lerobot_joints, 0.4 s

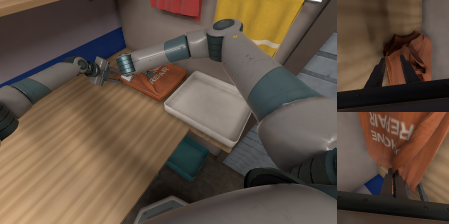R joints 89 18 -107 89 -145 75 -135, 821 -93 914, 76 -18 -63, -37 67 -64, 4. L joints 75 18 -87 57 96 -38 -115, 862 3 855, 41 -58 -70, 41 -57 71, 42. Torso joints 687. Base. Head -20 52. Camera 128 -26 1405, 57 -21 -79, -34 -94 0
{"right_j1.pos": 88.6, "right_j2.pos": 17.8, "right_j3.pos": -107.2, "right_j4.pos": 89.0, "right_j5.pos": -144.8, "right_j6.pos": 75.2, "right_j7.pos": -134.7, "right_grip.pos": 3, "left_j1.pos": 75.2, "left_j2.pos": 17.8, "left_j3.pos": -86.8, "left_j4.pos": 57.0, "left_j5.pos": 96.4, "left_j6.pos": -37.9, "left_j7.pos": -114.7, "left_grip.pos": 33, "t1.pos": 687.3, "forward.pos": 0.0, "left.pos": 0.0, "turn_left.pos": 0.0, "pan.pos": -20.0, "tilt.pos": 52.0}

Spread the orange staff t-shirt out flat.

{"right_j1.pos": 88.6, "right_j2.pos": 17.8, "right_j3.pos": -107.2, "right_j4.pos": 89.0, "right_j5.pos": -144.8, "right_j6.pos": 75.2, "right_j7.pos": -134.7, "right_grip.pos": 1, "left_j1.pos": 74.7, "left_j2.pos": 17.5, "left_j3.pos": -86.4, "left_j4.pos": 56.0, "left_j5.pos": 96.6, "left_j6.pos": -37.7, "left_j7.pos": -115.7, "left_grip.pos": 33, "t1.pos": 687.3, "forward.pos": 0.0, "left.pos": 0.0, "turn_left.pos": 0.0, "pan.pos": -20.0, "tilt.pos": 52.0}
